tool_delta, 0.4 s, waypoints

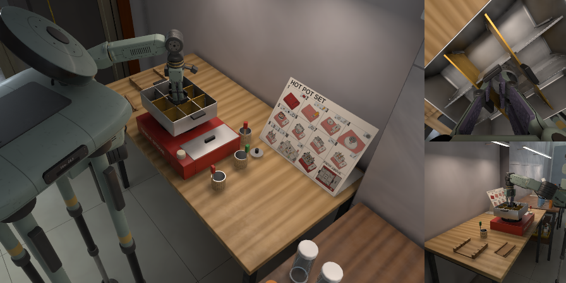R -141 878 1224, 0 100 0, -3 0 -100, 16. Base. Camera 1080, 0 68 73, 100 0 0

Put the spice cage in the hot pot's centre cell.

R500500500500499500515
